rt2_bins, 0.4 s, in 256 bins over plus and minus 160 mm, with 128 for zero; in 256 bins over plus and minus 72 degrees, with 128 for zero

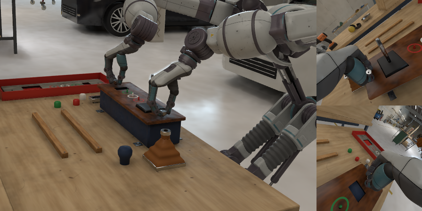R 717 -37 124, 1 1 -100, 61 -79 0, 16, tips 21 38 153, 30 73 155, 6 75 154. L 641 356 124, 0 2 -100, -99 -16 0, 16, tips 22 -37 153, 30 -73 154, 5 -74 153. Base. Camera 1106 1714 606, -30 -90 -31, -95 30 6

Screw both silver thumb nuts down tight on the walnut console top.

0 129 126 128 128 129 79 253 128 128 128 128 128 128 128 128 128 127 128 127 128 129 80 253 128 128 128 128 128 128 128 128 128 128 128 128
